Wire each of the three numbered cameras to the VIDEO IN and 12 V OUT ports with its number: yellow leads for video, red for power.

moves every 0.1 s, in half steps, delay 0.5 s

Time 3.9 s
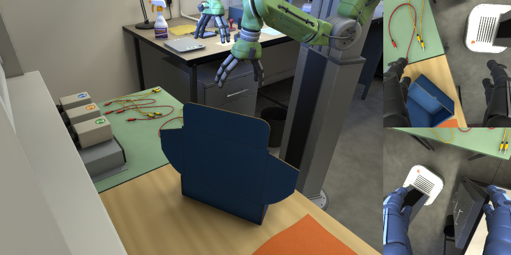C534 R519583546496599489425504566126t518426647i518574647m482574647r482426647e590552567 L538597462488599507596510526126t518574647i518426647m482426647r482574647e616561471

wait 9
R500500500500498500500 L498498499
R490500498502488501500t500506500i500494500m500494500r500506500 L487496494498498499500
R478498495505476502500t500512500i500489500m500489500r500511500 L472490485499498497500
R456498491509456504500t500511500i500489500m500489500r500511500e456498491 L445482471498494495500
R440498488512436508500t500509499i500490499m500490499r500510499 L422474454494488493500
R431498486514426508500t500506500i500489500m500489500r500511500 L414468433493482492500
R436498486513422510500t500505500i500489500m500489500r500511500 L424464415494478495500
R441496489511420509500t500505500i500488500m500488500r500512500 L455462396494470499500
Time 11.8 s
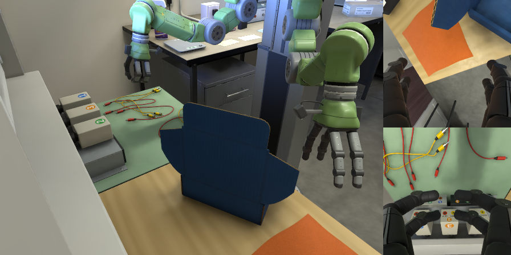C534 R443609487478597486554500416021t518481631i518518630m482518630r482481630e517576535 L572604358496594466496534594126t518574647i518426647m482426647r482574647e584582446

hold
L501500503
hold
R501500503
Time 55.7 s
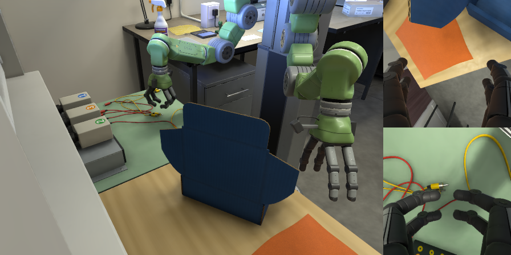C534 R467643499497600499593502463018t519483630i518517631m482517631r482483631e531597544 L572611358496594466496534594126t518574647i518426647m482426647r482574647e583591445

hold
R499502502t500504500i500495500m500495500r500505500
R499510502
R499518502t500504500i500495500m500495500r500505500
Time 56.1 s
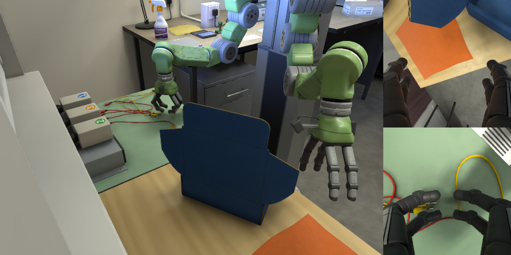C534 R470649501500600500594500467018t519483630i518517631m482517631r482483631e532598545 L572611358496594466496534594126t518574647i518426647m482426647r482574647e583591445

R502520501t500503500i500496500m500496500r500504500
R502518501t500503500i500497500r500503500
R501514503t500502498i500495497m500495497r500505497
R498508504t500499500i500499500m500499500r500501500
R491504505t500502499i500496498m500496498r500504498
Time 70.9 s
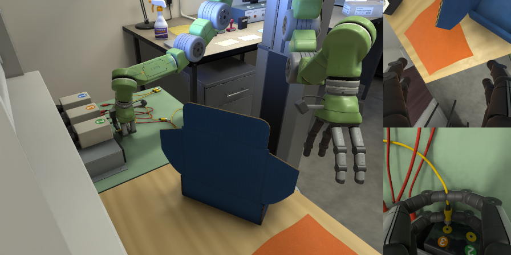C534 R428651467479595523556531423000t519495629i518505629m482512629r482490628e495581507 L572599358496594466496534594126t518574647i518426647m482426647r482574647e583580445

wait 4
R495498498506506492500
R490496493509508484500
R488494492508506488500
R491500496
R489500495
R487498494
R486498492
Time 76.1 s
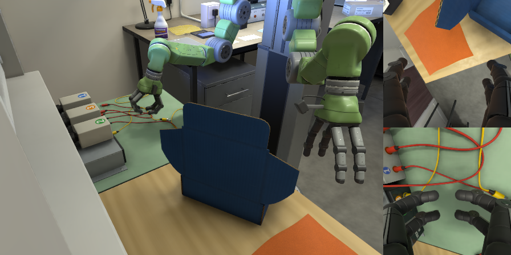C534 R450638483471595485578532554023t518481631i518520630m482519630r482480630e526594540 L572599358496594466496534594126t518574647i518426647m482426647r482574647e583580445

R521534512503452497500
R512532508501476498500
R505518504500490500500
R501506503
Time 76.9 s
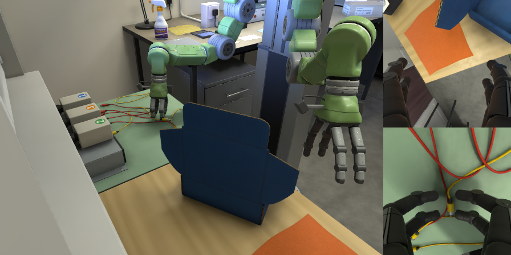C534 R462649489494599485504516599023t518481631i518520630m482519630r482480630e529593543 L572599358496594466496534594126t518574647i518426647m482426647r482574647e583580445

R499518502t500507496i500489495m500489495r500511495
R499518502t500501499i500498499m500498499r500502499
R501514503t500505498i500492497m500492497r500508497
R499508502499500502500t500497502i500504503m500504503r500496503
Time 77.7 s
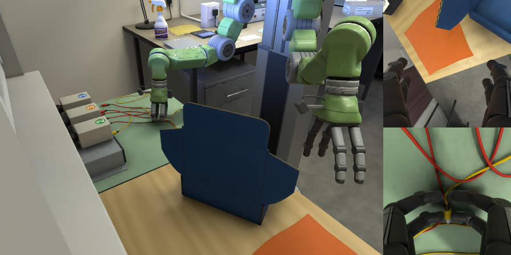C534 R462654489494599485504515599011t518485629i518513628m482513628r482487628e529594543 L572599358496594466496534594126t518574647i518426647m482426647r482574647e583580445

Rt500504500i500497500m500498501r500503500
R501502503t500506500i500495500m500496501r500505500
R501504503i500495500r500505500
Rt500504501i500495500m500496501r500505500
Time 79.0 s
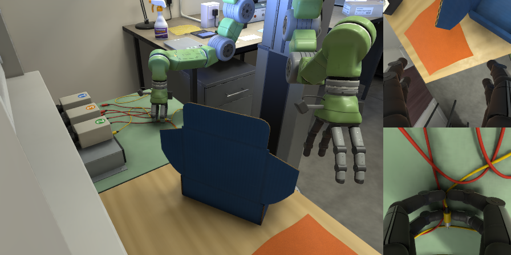C534 R462654489493599485503516599000t518492631i518508632m482513629r482486631e529594543 L572599358496594466496534594126t518574647i518426647m482426647r482574647e583580445

R502498501t501521481i500469471m500472479r500529478
R502492501m500473480
R502478501
R502466501m500474481
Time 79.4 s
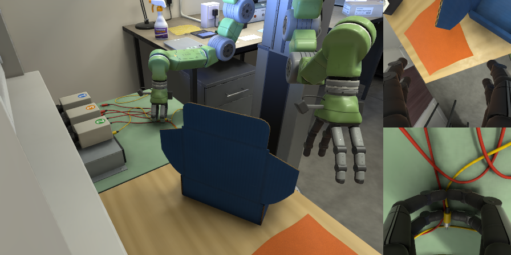C534 R462654489493599485503516599000t518493633i518506633m482513630r482487631e529594543 L572599358496594466496534594126t518574647i518426647m482426647r482574647e583580445

R500460500
R501464503
R501476503
hold
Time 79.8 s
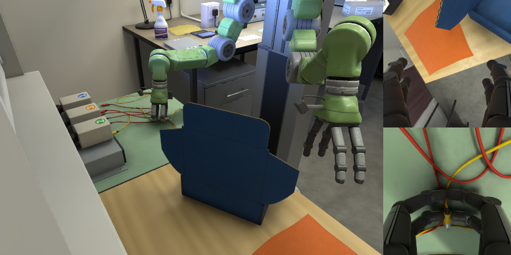C534 R462653489493599485503516599000t519494632i518506632m482511628r482489629e529594543 L572599358496594466496534594126t518574647i518426647m482426647r482574647e583580445

hold
hold
R501506503503502499500
R501516503505502498500
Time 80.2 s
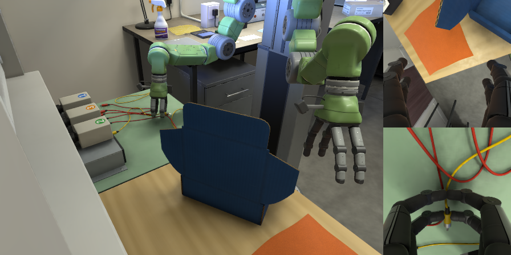C534 R462646489493599484503516599000t519494631i518506632m482511628r482489629e529592543 L572599358496594466496534594126t518574647i518426647m482426647r482574647e583580445

R500528504506500496500
R500534504506500496500
R502532505505500498500
R502522505503500499500
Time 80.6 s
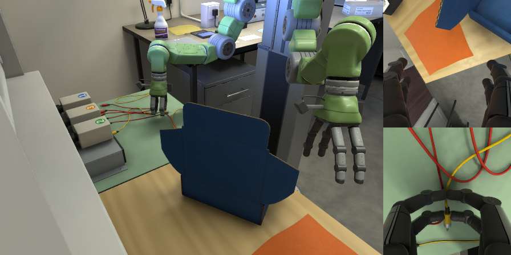C534 R462646489493599485504515599000t519494631i518506632m482511628r482489629e529592542 L572599358496594466496534594126t518574647i518426647m482426647r482574647e583580445

R502510505
R501502503
hold
hold
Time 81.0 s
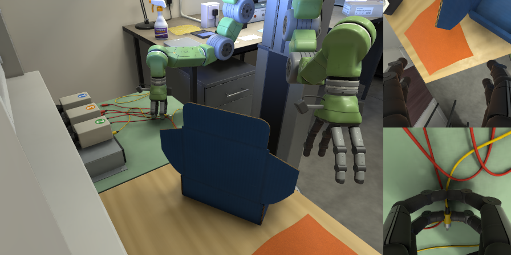C534 R462652490496599489505511599000t519494631i518506632m482511628r482489629e527593541 L572599358496594466496534594126t518574647i518426647m482426647r482574647e583580445

Rt500518485i500473475m500476484r500525482
Rt500507492i500486487m500487493r500514491
Rt500494497i500504496m500501500r500499499
Rt500490499i500511498m500506502r500494500
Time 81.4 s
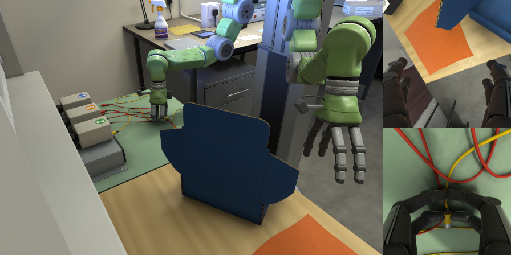C534 R462654490496599490504510599000t519494631i518506632m482511628r482489629e527593541 L572599358496594466496534594126t518574647i518426647m482426647r482574647e583580445

Rt500489501i500513500m500507502r500494500
Rt500493502i500510502m500506502r500494501
Rt500498501i500504501m500502501r500498501
hold
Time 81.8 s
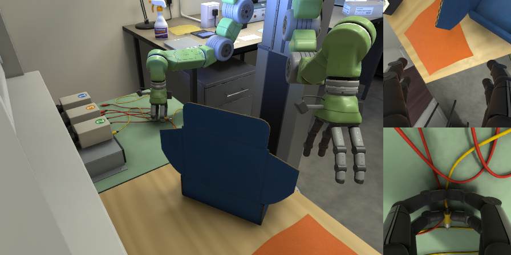C534 R462654490496599490504510599000t519492630i518506630m482511629r482488630e527593541 L572599358496594466496534594126t518574647i518426647m482426647r482574647e583580445

Rt500501500m500499500r500501500
Ri500499500
hold
R504500502
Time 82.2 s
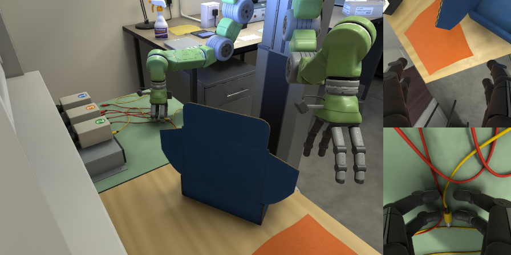C534 R462654490496599490505510599019t519482631i518518631m482518631r482482631e527593541 L572599358496594466496534594126t518574647i518426647m482426647r482574647e583580445

R506500505
R506500511
R505498518
R503498521
R502500521
R501502516
R500502509503500499500
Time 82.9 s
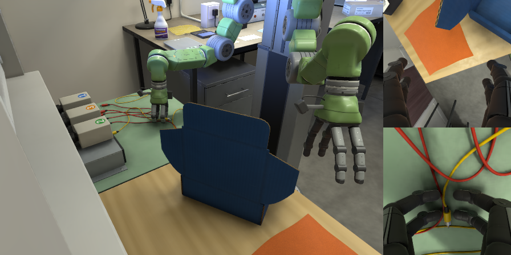C534 R463654491496599490505510599018t519483631i518517630m482517631r482483631e528593542 L572599358496594466496534594126t518574647i518426647m482426647r482574647e583580445

R502502501507500499500
R501502498509500500500
hold
hold
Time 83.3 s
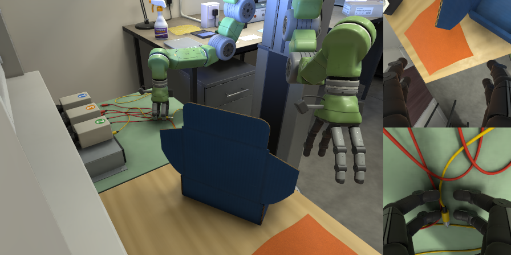C534 R463654495496599490505510599018t519483631i518517630m482517631r482483631e530593543 L572599358496594466496534594126t518574647i518426647m482426647r482574647e583580445

hold
R501496498
R502492496
R501492498
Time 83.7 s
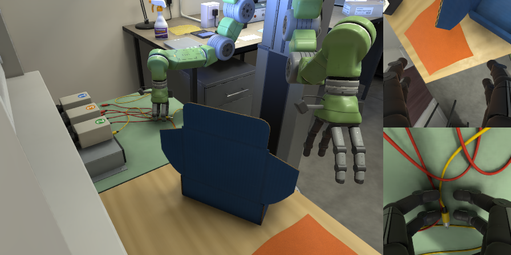C534 R463655495497600495505506600017t519483631i518517630m482517631r482483631e528593542 L572599358496594466496534594126t518574647i518426647m482426647r482574647e583580445

R501492503500498500500
R501496512500494500500
R501498516500488500500
R502500521500486500500
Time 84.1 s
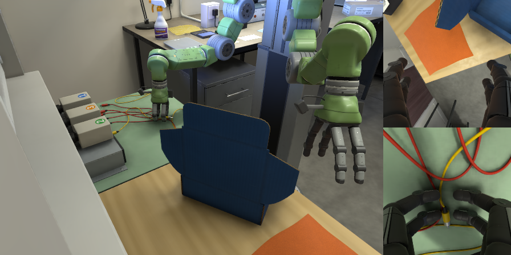C534 R463654494497600495505505600018t519483631i518517630m482517631r482483631e528593542 L572599358496594466496534594126t518574647i518426647m482426647r482574647e583580445

R502500521500486500500
R501500518503486499500
R501500513503486497500
R499504506506490496500
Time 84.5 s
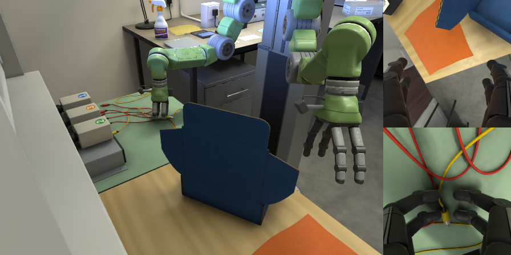C534 R463653496497600495500505600018t519483631i518517630m482517631r482483631e529593543 L572599358496594466496534594126t518574647i518426647m482426647r482574647e583580445

R500506500508494497500
R501508498
R501508498503498499500
hold
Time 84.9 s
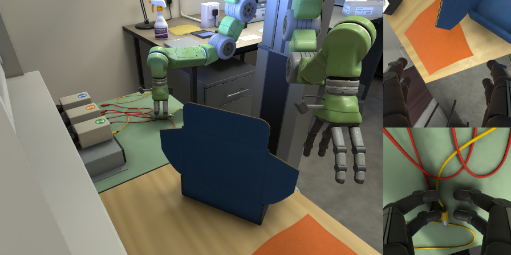C534 R463653499498600496490504599018t519483631i518517630m482517631r482483631e529592543 L572599358496594466496534594126t518574647i518426647m482426647r482574647e583580445

R501504503
hold
hold
Rt500498502
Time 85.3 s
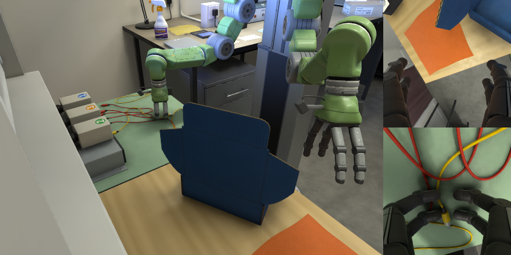C534 R463654499500600499487501599017t519484630i518517630m482517631r482483630e527592542 L572599358496594466496534594126t518574647i518426647m482426647r482574647e583580445

R503504503500496500500t500503501i500495500m500495500
R505504502500486500500
R506504501500484500500t500503501i500495500m500495500
R505506502t500503501i500495500m500495500
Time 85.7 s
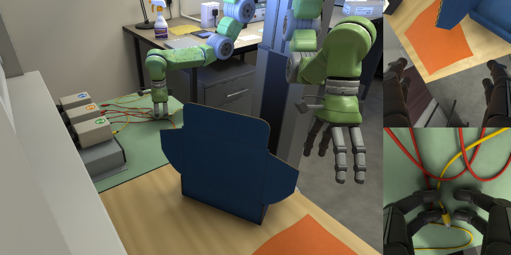C534 R463655499500600500487500599016t519484630i518517630m482517631r482483630e527592542 L572599358496594466496534594126t518574647i518426647m482426647r482574647e583580445

R505508502501498498500i500495500m500495500
Rt500499501i500495500m500495500
Rt500497501i500495500m500500499
Ri500495500m500501500
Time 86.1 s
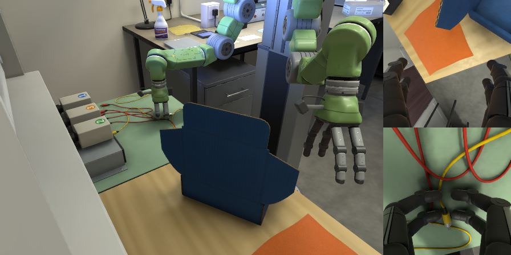C534 R463655498500600499479501598009t519487629i518512631m482513631r482483630e527592542 L572599358496594466496534594126t518574647i518426647m482426647r482574647e583580445

Ri500495500
Ri500495500
Rt500505498i500491493m500489494r500512494
Rt500513493i500482484m500479485r500522486
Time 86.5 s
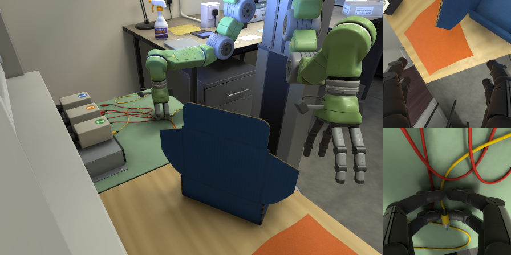C534 R463655498500600500478500598002t519488629i518506631m482509631r482483631e527592542 L572599358496594466496534594126t518574647i518426647m482426647r482574647e583580445

R505502504t500518489i500476476m500473477r500528479
R503494503t500517490i500477479m500473479r500527481
R502484501m500474480
R499472497498504499500t500517490i500476479m500474480r500527482
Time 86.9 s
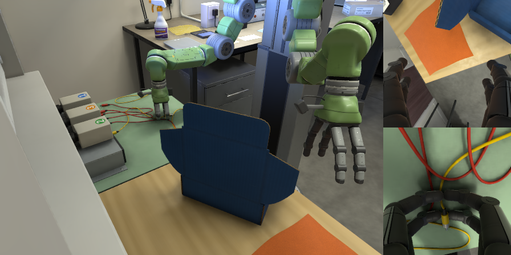C534 R463655498500600500478500598000t519488628i518501630m482508630r482484630e527592542 L572599358496594466496534594126t518574647i518426647m482426647r482574647e583580445

R500460491495520502500i500475478r500528482
R502448486489546504500t499516489
R506446481482568505500
R510452478474580508500i500475477m500473479
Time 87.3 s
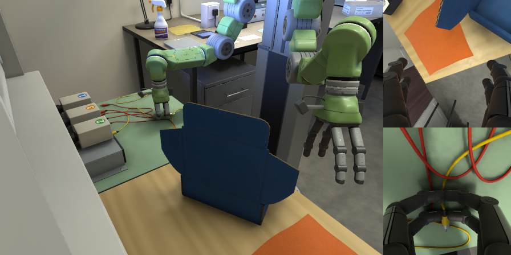C534 R464654498500600500478500598000t519491628i518501629m482507628r482485628e527592542 L572599358496594466496534594126t518574647i518426647m482426647r482574647e583580445

R508460477471586511500t501513491i500479482m500477484r500524485
R508464477472588509500t501508494i500484487m500482489r500519490
R502468477475590506500t501504497i500490492m500487493r500513494
R496472476479590503500t500500499i500497497m500492497r500507497
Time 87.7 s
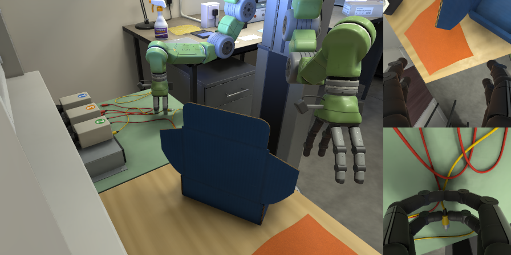C534 R464644495497600493508508599000t518491628i518501629m482507629r482486629e529591543 L572599358496594466496534594126t518574647i518426647m482426647r482574647e583580445

R489476475481590502500t500497501i500502500m500497499r500503499
R485478476484590501500t500497501
R481480474488590503500
R477482474491590505500t500502498i500496496m500491495r500509495
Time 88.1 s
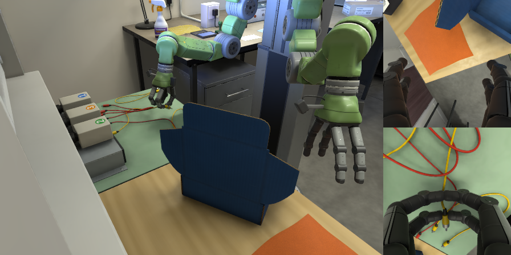C534 R465636490480596481563527572000t519490628i518501629m482507630r482485630e536593548 L572599358496594466496534594126t518574647i518426647m482426647r482574647e583580445

R470482473493590506500t500511494i500485488m500481487r500520488
R464484473496590505500t500517488i500477479m500473477r500529479
R453486472501592503500t500514490i500480482m500474478r500527480
R443490472507590499500t499509494i500485488m500479485r500522486
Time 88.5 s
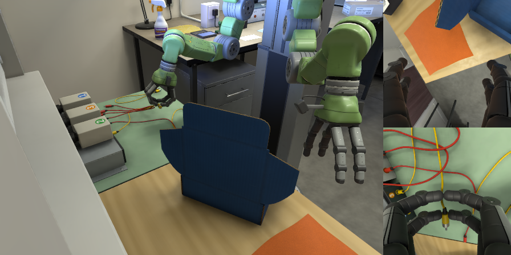C534 R461631484467594488593535516000t519487629i518503630m482508631r482484631e533595545 L572599358496594466496534594126t518574647i518426647m482426647r482574647e583580445

R423498472512584497500t499505497i500490493m500484490r500516492
R400508474512572497500t500501499i500496497m500489494r500510495
R398512478510552498500t500497502i500502501m500495498r500504499
R413514478504528500500t500496502i500504502m500497499r500503499
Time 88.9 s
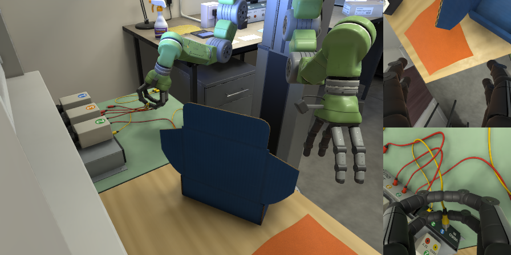C534 R453629479463592510581538455000t519490627i518501627m482507630r482486630e521593531 L572599358496594466496534594126t518574647i518426647m482426647r482574647e583580445

R437512478501512503500m500497498
R458510481t500502499i500497498m500492495r500509495
R477508487497498501500t500511493i500485488m500481486r500520487
R491504496t500518488i500476480m500473477r500529479
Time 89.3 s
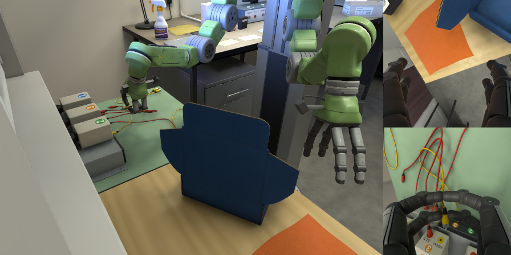C534 R434630474477591535549542424000t518488628i518501628m482507631r482484631e500582509 L572599357496594466496534594126t518574647i518426647m482426647r482574647e583580445

Rt500515490i500480483m500474479r500527481
Rt500509495i500485489m500479485r500521487
Rt500505497i500490493m500484490r500516491
Rt500501499i500496497m500489494r500510495
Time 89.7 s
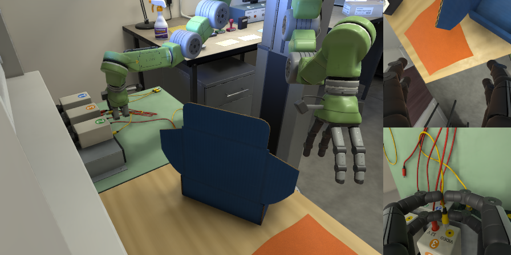C534 R424632470478590537544543421000t518489628i518501627m482507630r482485630e491576502 L572599358496594466496534594126t518574647i518426647m482426647r482574647e583580445

Rt500497502i500502501m500495498r500504499
Rt501496502i500504502m500497499r500503499
Rm500497498
Rt500503498i500495497m500490494r500510495
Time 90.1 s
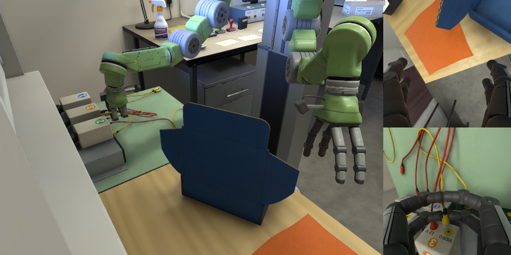C534 R424632470478590536545543421000t518490627i518501627m482507630r482486630e491576503 L572599358496594466496534594126t518574647i518426647m482426647r482574647e583580445

Rt500512493i500484488m500480485r500520487
Rt500518487i500476478m500472475r500529478
Rt500513491i500481484m500475480r500525482
Rt500508496i500486490m500480486r500520488
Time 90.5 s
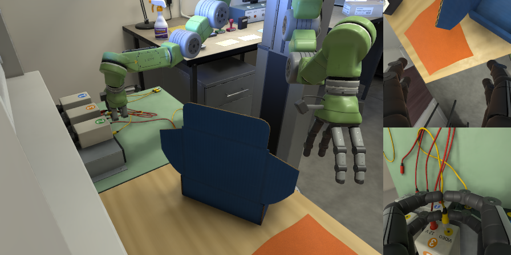C534 R424632470478591536545542421001t519486629i518504629m482508631r482484631e491576503 L572599358496594466496534594126t518574647i518426647m482426647r482574647e583580445

Rt500504498i500492494m500486491r500515492
Rt500500501i500497498m500491495r500509496
Rt500496502i500503502m500497499r500503499
Rt500496502i500504502
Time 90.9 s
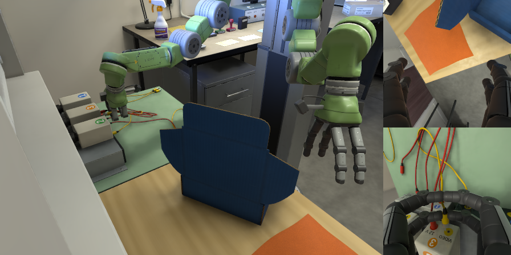C534 R424632470478591536545542421000t519490627i518501627m482507630r482486630e491576503 L572599358496594466496534594126t518574647i518426647m482426647r482574647e583580445

hold
Rt500505497i500493495m500488492r500512494
Rt500514491i500481486m500478483r500522486
Rt500518487i500476479m500472475r500529478
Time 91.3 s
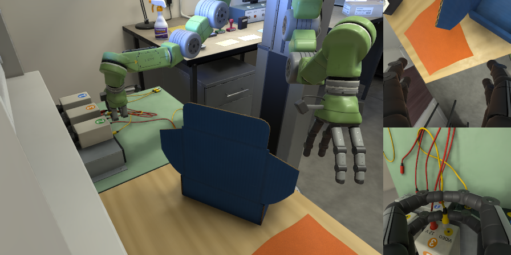C534 R424632470478591536545542421000t519488629i518501628m482508631r482485630e491576503 L572599358496594466496534594126t518574647i518426647m482426647r482574647e583580445

Rt499513492i500481485m500475480r500525482
R500498500501500498500t499509495i500486489m500480485r500520487
R501498498502500496500t499505498i500492494m500485490r500515492
R501498498502500496500t501500500i500497498m500491495r500509496
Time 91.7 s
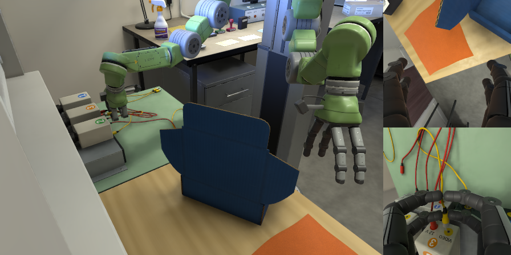C534 R424632470478591536545542421000t519489627i518501627m482507631r482485630e491576503 L572599358496594466496534594126t518574647i518426647m482426647r482574647e583580445

R501498498502500496500t500495502i500503502m500497499r500503499
R499498497502498496500m500497498
R496500498
R491500496t500505498i500494496m500489493r500510495
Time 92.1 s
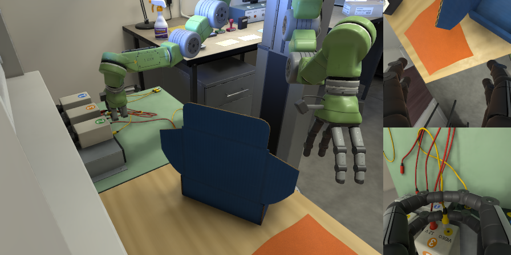C534 R424632469479591537545542422000t518490627i518501627m482507630r482486630e491575502 L572599358496594466496534594126t518574647i518426647m482426647r482574647e583580445

R487498494t500513492i500483486m500479484r500521486
R484498491t500519487i500476478m500472475r500529478
R481496489t500514491i500481484m500475480r500526482
R477496487t500509495i500486489m500479485r500521487
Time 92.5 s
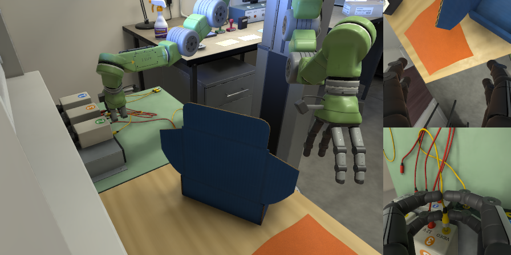C534 R423632468481590538547542423001t518486629i518503629m482508631r482485631e489573500 L572599358496594466496534594126t518574647i518426647m482426647r482574647e583580445

R474494486t501504497i500491493m500485490r500516491
R474494486t501500500i500497498m500491495r500510496
Rt500496502i500503501m500497498r500503498
R488498497500500500500t500496502i500504502r500503499
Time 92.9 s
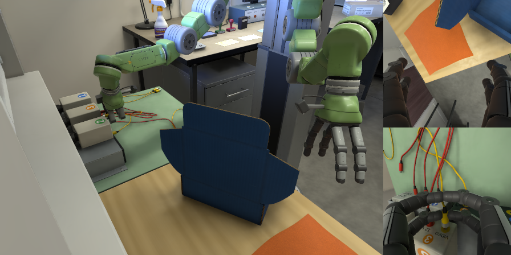C534 R422633467482590538547542423000t518490627i518501627m482507630r482485630e487570498 L573599358496594466496534594126t518574647i518426647m482426647r482574647e583580445

R500500504
R508498510t500505498i500494497m500490495r500512495
R512498512t500513492i500482487m500480486r500522487
R513500510t500519487i500476478m500473476r500529478
